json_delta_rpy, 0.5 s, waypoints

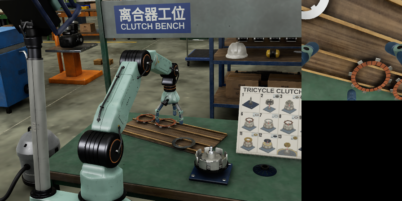R 590 -45 80, -1 0 -100, 47 88 0, 121, tips 0 -69 147, 60 35 146, -59 34 146. Base. Camera -947 -559 772, 87 35 -34, 35 -93 -7

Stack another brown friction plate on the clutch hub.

{"arm": {"position": {"x": 73.5, "y": 59.2, "z": -29.3}, "rotation": {"roll": 0.2, "pitch": -0.1, "yaw": 2.0}, "grip": 0.86, "thumb": {"thumb_x": 0.0, "thumb_y": 0.1, "thumb_z": 0.0}, "index": {"index_x": 0.3, "index_y": 0.2, "index_z": -0.1}, "middle": {"middle_x": -0.2, "middle_y": 0.3, "middle_z": -0.1}}, "base": {"forward": 0.0, "left": 0.1, "turn_left": 0.0}}
